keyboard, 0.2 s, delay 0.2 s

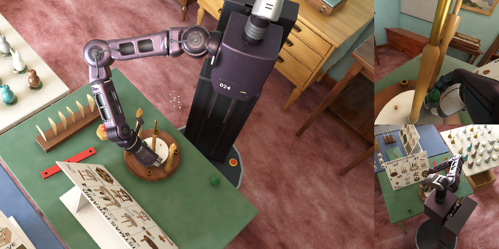R 48 1212 554, 32 91 27, 69 -3 -72, 19, tips 13 24 105, 20 55 105, 5 57 106, -8 35 49, -18 35 44. Base. Camera 1284, 12 86 50, 99 -14 0

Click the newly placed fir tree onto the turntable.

> x15 thumb 1 -1 0 ring 0 0 -1 little 0 1 -1
